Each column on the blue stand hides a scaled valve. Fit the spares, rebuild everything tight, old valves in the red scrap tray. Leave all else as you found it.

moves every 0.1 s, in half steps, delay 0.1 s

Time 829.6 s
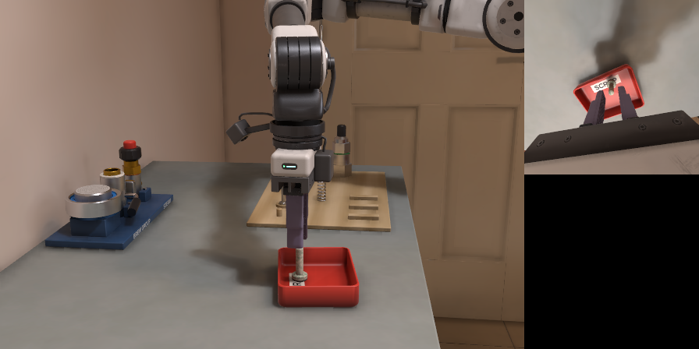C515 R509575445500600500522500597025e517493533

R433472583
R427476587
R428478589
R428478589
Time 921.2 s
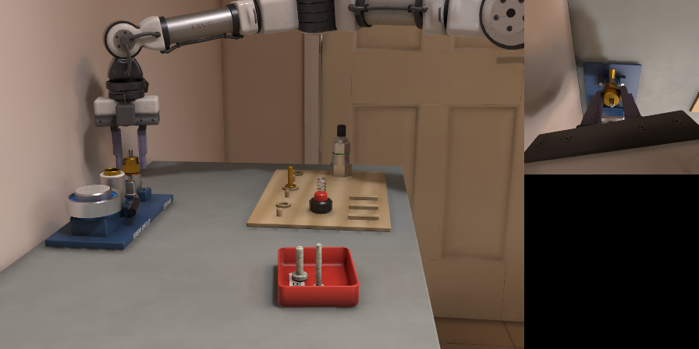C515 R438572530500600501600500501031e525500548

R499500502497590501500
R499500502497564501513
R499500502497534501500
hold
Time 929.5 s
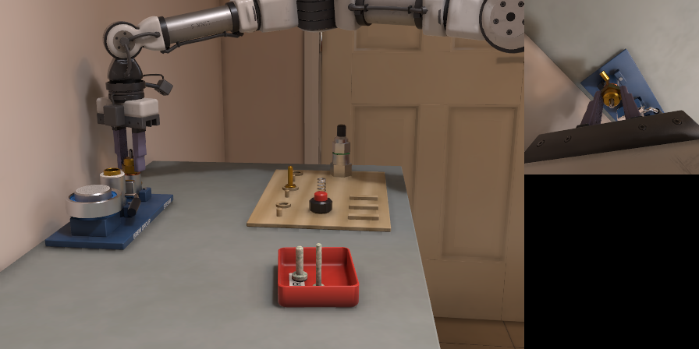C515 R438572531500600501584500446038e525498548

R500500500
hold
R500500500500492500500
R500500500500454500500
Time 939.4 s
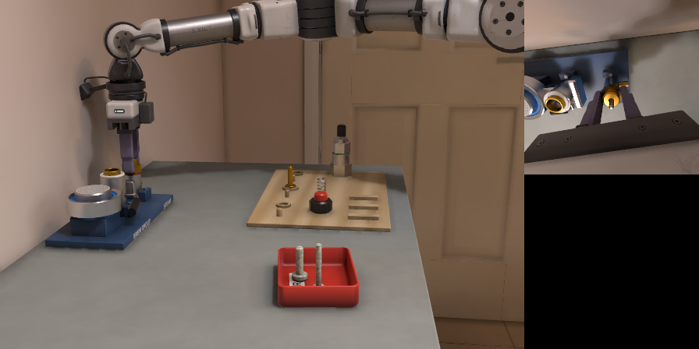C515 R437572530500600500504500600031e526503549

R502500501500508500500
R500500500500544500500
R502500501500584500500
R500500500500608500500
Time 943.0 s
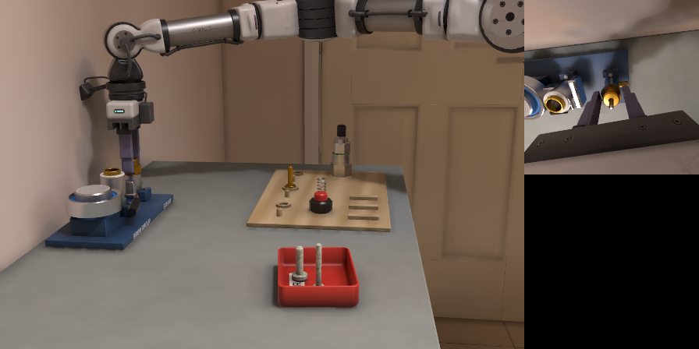C515 R437572530500600499504501600032e526503549

hold
hold
R501500503502508501500
R501500503500544500500
R501502503500584500500
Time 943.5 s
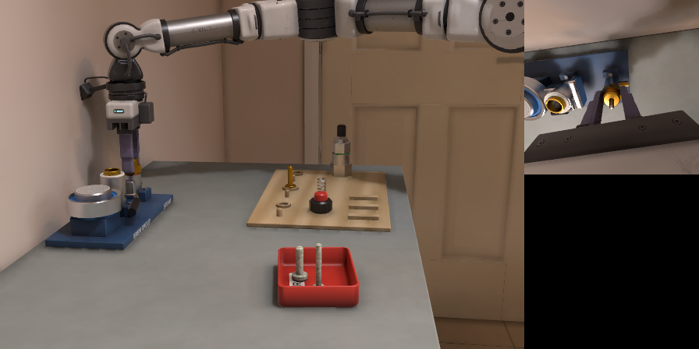C515 R437572530500600499508501600031e526503549

R500502500500608500500
R500502500500612500500
R500502500498614499500
R500502500498612499500
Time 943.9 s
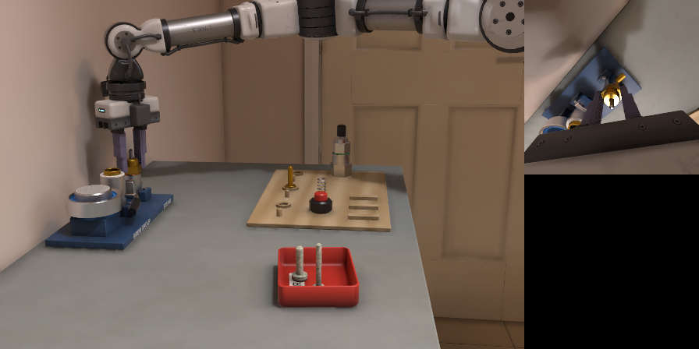C515 R437572531500600500571500570031e526502549

R500502500498612499500
R500502500498612499500
R500502500496614498500
R500502500496610498500
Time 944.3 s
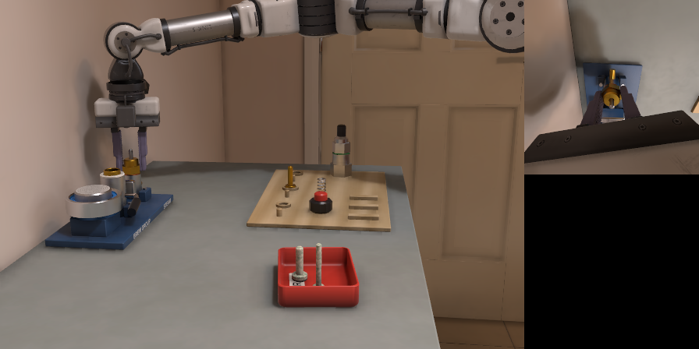C515 R438572531500600501600500500031e526501549

R500502500498588499500
R500502500498560499513
R500502500498532499500
hold
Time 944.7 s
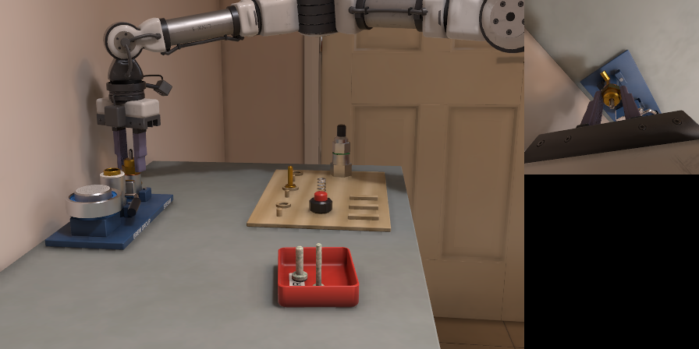C515 R438572531500600501586500448031e526500548

hold
hold
hold
R500498500500492500500
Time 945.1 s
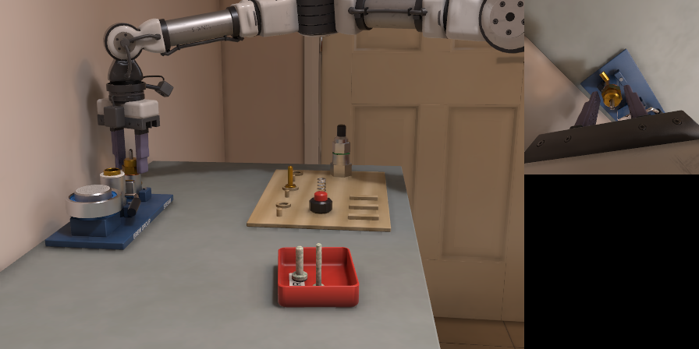C515 R438573531500600500584500446044e525501548

R500498500500454500500
R500500500500410500500
R500500500499384502500
R499500502501378503500
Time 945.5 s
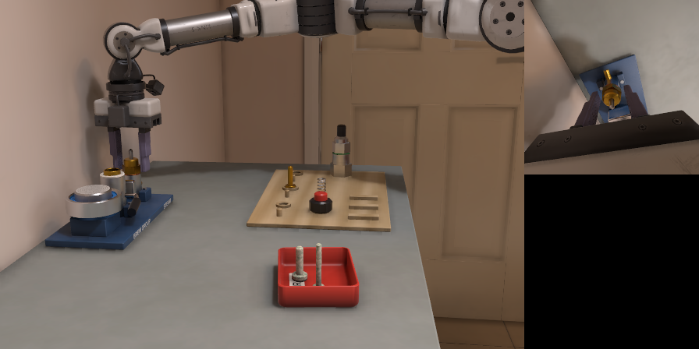C515 R438573530501600500599499483044e525501548

R499500502502378501500
R500500500502378501500
R499500497500378500500
R500500500500378500500
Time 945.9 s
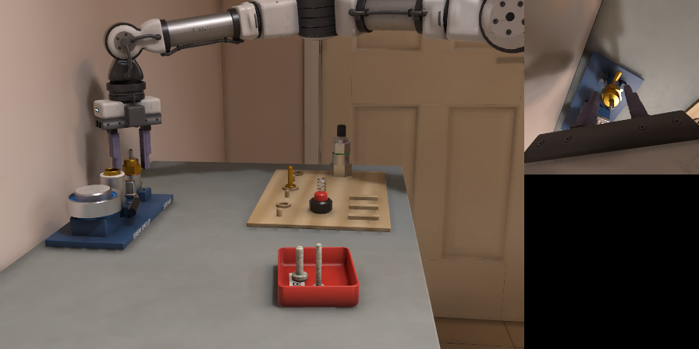C515 R438573531500600500579500562044e526502549

R500500500502378501500
R500500500502386501500
R500500500500424500500
R500500500500468500500
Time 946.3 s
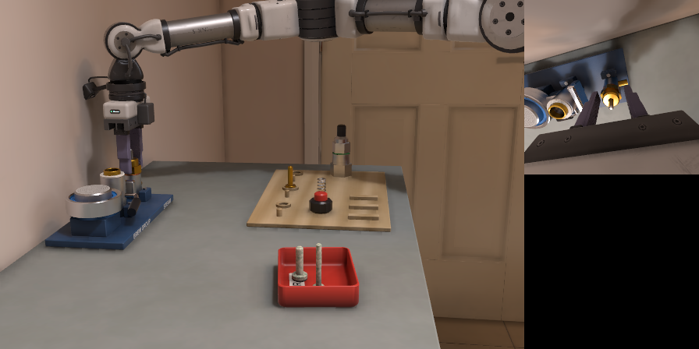C515 R437573531500600500511500599044e526503549

hold
R500500500500500500460
R500500500500500500460
R500500500500500500460
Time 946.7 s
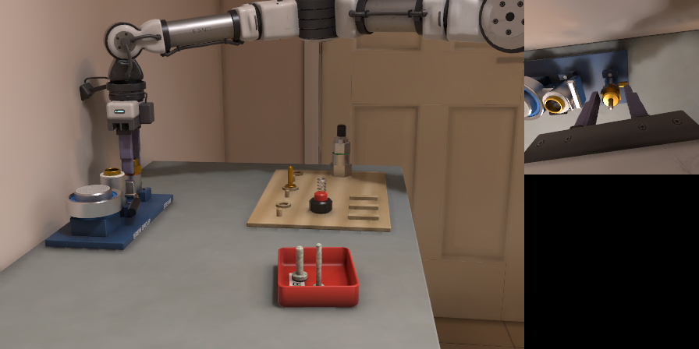C515 R438573531500600500504500600043e526503549

R500500500500500500465
hold
hold
R499500502500508500500
R499500502500538500500
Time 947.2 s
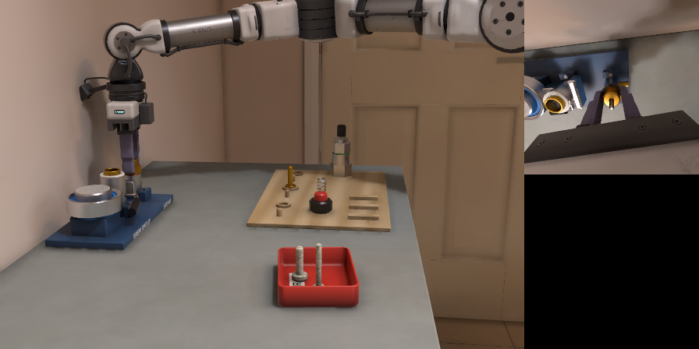C515 R437573530500600500504500600031e526503549

R499500502500572500500
R499500502500592500500
R499500502498596499500
R499500502498596499500
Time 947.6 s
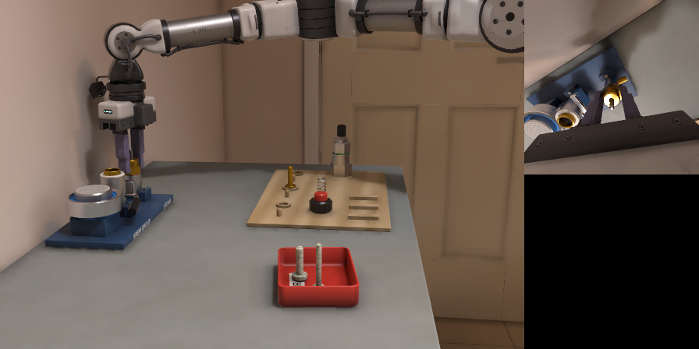C515 R437573530500600500550500587031e526503549

R500500500498598499500
R500500500498598499500
R500500500498594499500
R500500500498578499500
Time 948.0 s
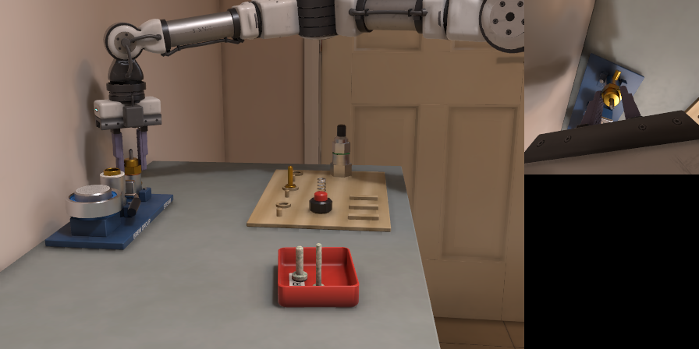C515 R438573531500600501592500538031e526502549

R500500500498558499513
R500500500498530499500
R499500502498512499500
hold
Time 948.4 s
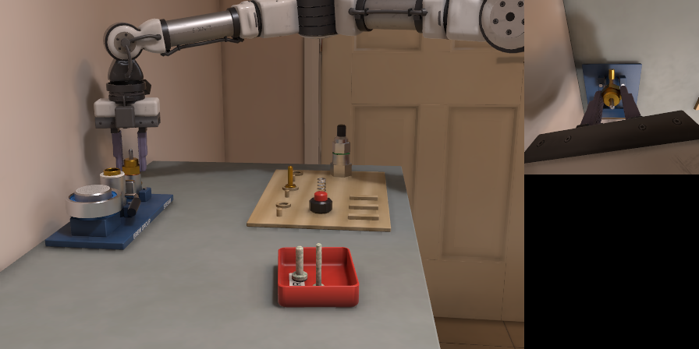C515 R438573531500600501600500505031e526501548

hold
hold
R501500498
hold
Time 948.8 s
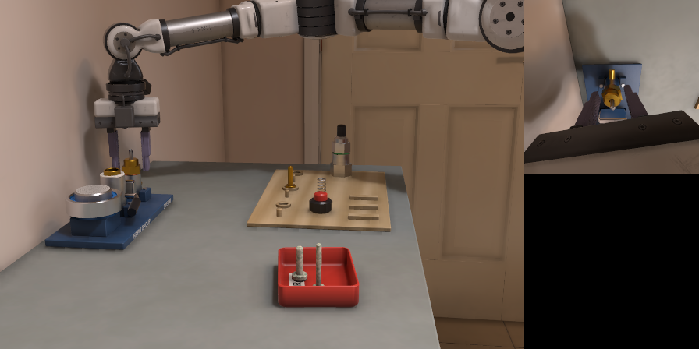C515 R437573531500600500600500504044e526502548

hold
hold
R500500500500460500500
R500500500500422500500
R500500500500400500500
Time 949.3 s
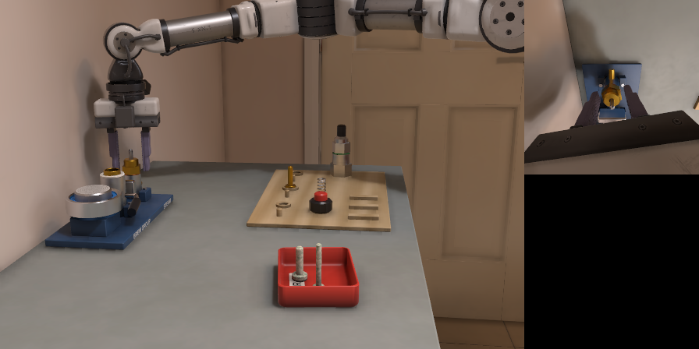C515 R438573531500600500599500512044e526502548

R500500500500400500500
R500500500500398500500
R500500500500404500500
R500500500500436500500
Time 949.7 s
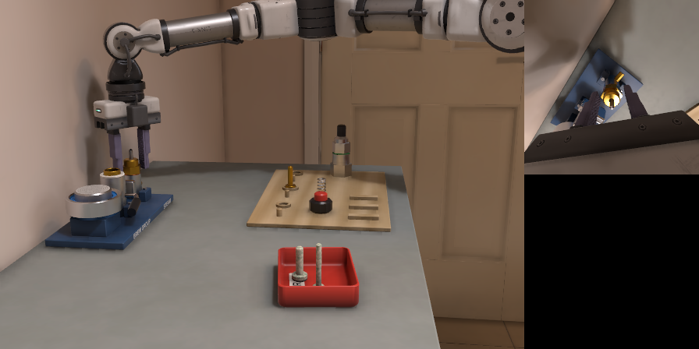C515 R437573531500600500575500566044e526503548

hold
hold
R500502500500500500460
R500502500499500502460
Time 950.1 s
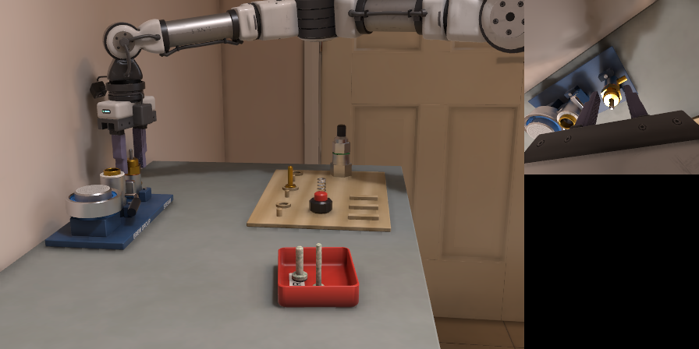C515 R437573531501600500546500589044e525503548

R500500500500500500460
hold
R500498500500500500468
hold
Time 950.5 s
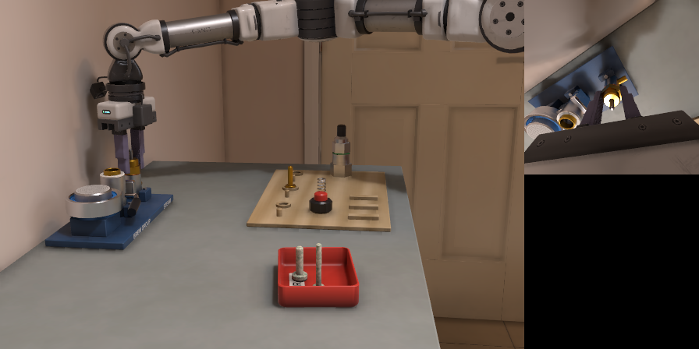C515 R437573530501600500546500589031e526503548

R502500501500506500500
R500500500500536500500
R500500500500570500500
R500500500500590500500
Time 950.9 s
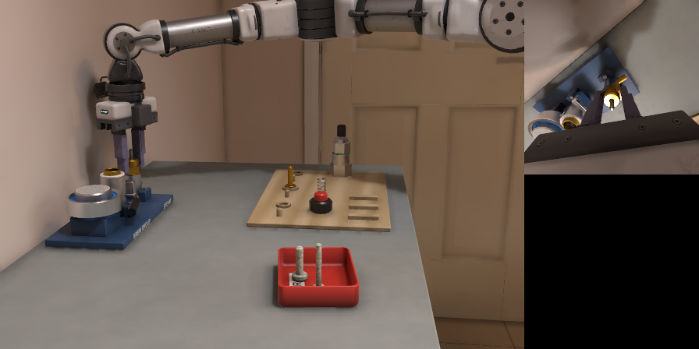C515 R437573531500600500558500581031e526503548

R502500501500592500500
R500500500500584500500
R500500500500572500500
R500500500500556500500
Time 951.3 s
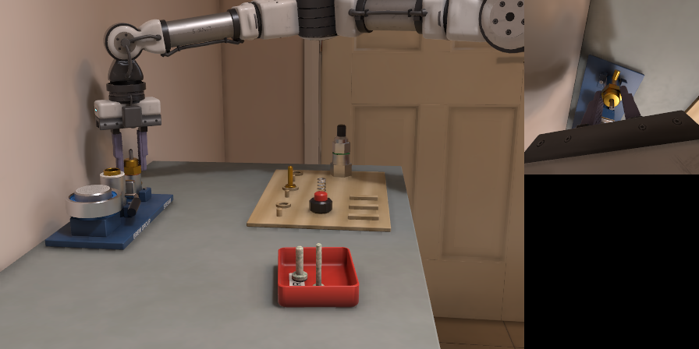C515 R437573531500600500594500534031e526502549

R500500500498542499500
R500500500498532499500
R500500500500524500500
R500500500500516500500
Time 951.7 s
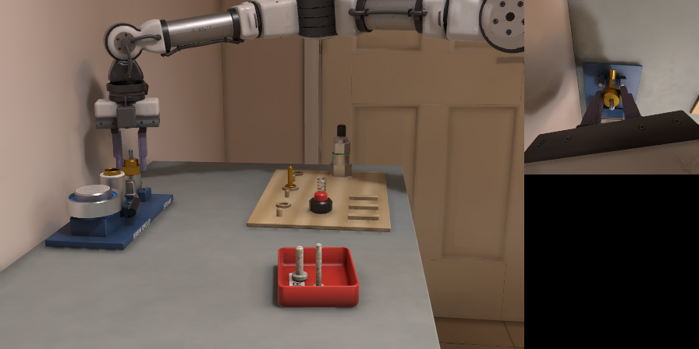C515 R438573531500600500599500510031e526502549

hold
hold
R500500500500508500513
hold
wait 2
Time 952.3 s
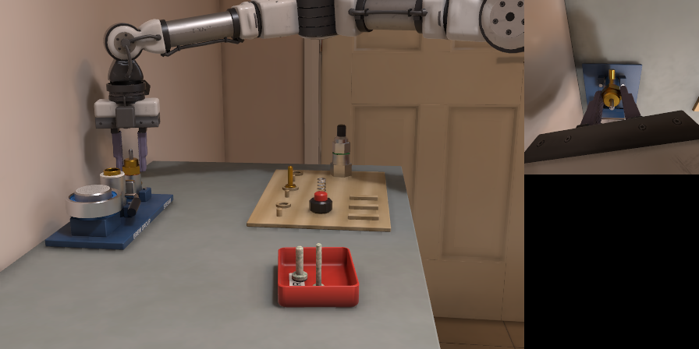C515 R438573531500600500600500508031e526502549

hold
hold
R500496500
R500478500
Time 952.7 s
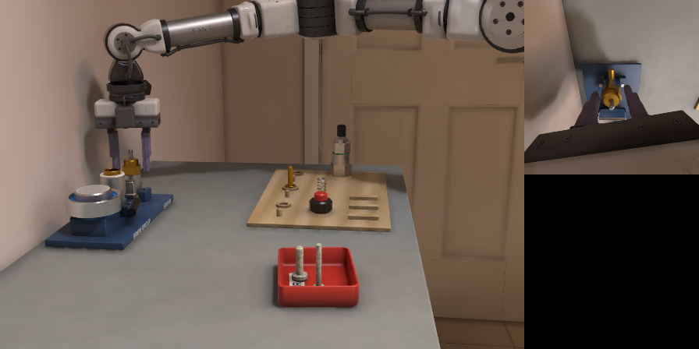C515 R438573531500600500600500505044e526502549

R500458500
R500434500
R505426498500498500510
R528438493500488500500e523456522
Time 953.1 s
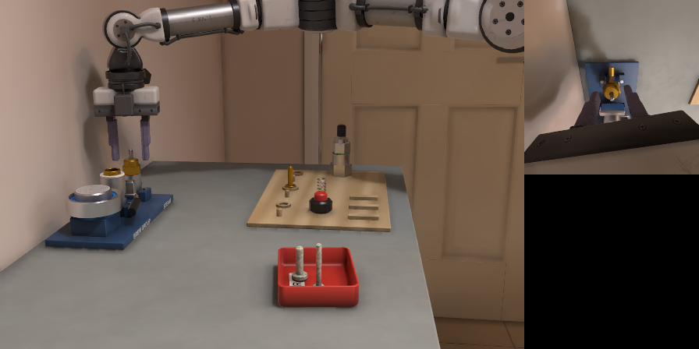C515 R438566531500600500600500505044e526498549

R557464488500478500500
R586492484500466500500
R602508478498460499500
R610520475499454497500
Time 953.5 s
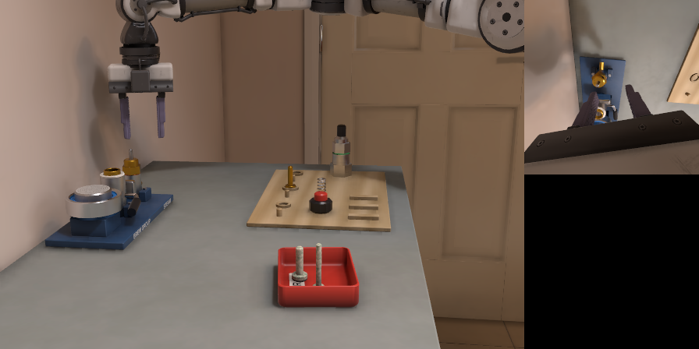C515 R445557529499600500599501514049e534491557

R610524475501454498500
R612528476501454498500
R612528476501454498500
R612528476499454497500
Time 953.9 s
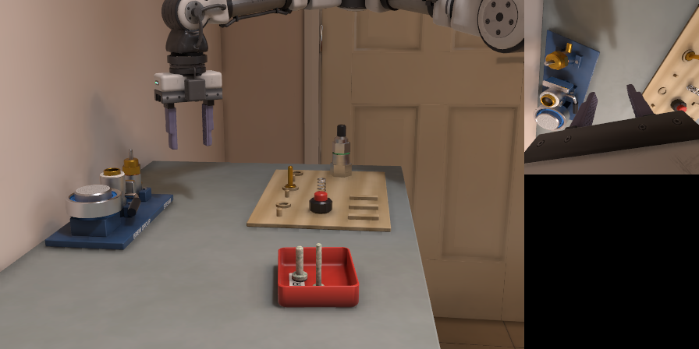C515 R469561524500600501588500547054e547489568

R612526476498452499500
R612526476498454499500
R610526475501454498500
R610528475501454498500
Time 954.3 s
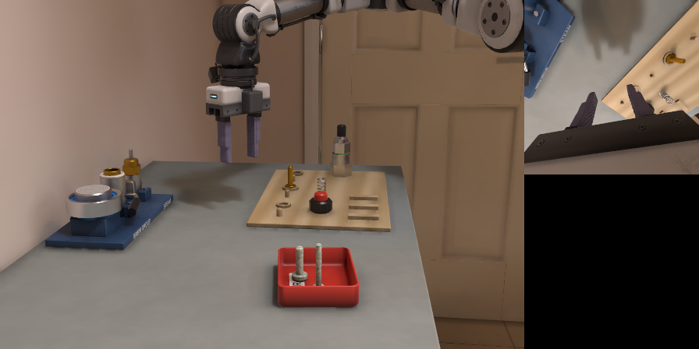C515 R491566520499600500569501572054e560490576

R609528477501454498500
R606526478498454499500
R597526478498456499500
R573528482498462499500
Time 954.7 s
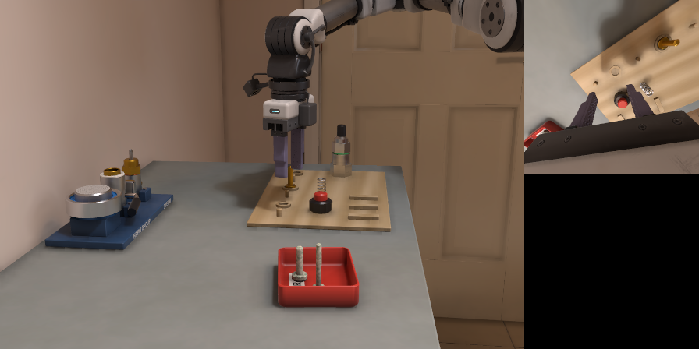C515 R510571516500600501546500589054e571490580

R547526490501472498500
R522518495501484498500
hold
hold
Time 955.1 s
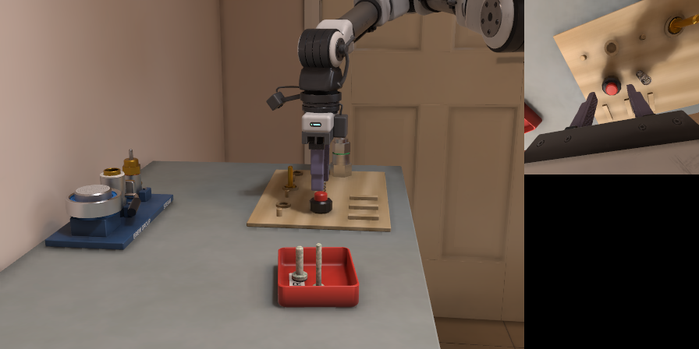C515 R523576512500600500523500597054e576491582

hold
hold
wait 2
R497508501
R497520501
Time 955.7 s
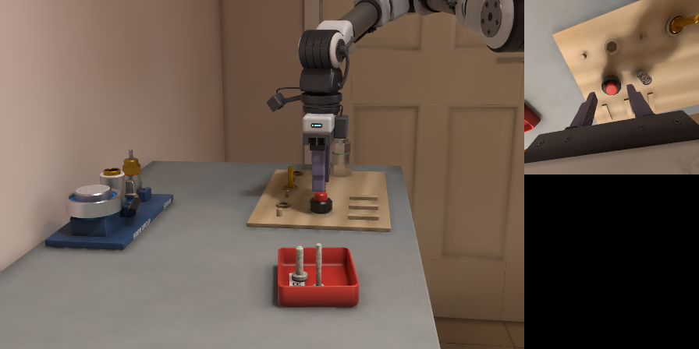C515 R523576513500600500523500597054e576491582

R497532501
R498538499
R498536499
R500532500
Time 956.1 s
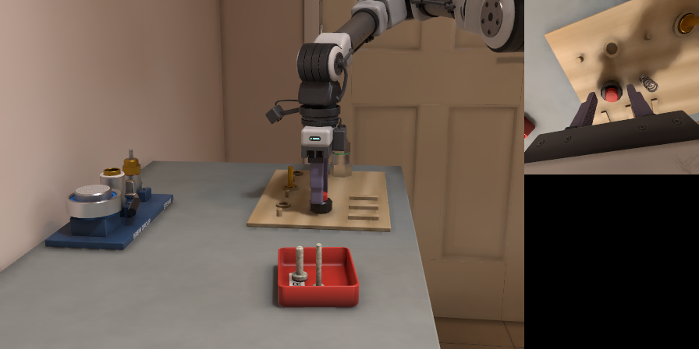C515 R523582513500600500523500597054e574495582

R500522500
R500512500
hold
hold
